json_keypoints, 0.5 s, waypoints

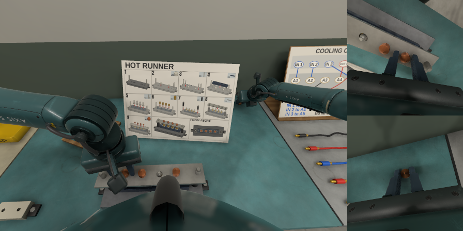R 676 -364 18, 59 0 -81, 1 -100 0, 20. L 277 123 120, 0 0 -100, -22 98 0, 29. Base. Camera 110 -3 501, 70 -2 -71, -3 -100 0
{"right": {"points": [605.2, -364.5, 115.5, 675.4, -344.1, 18.3, 675.7, -383.9, 18.3]}, "left": {"points": [277.6, 122.7, 240.4, 272.0, 147.0, 120.5, 282.9, 99.4, 120.3]}, "base": [0.0, 0.0, 0.000]}

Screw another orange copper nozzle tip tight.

{"right": {"points": [605.0, -364.5, 115.5, 675.5, -353.9, 18.3, 675.6, -373.9, 18.4]}, "left": {"points": [278.2, 123.3, 240.7, 254.3, 130.7, 120.8, 300.8, 116.1, 120.5]}, "base": [-0.2, 0.0, 0.000]}
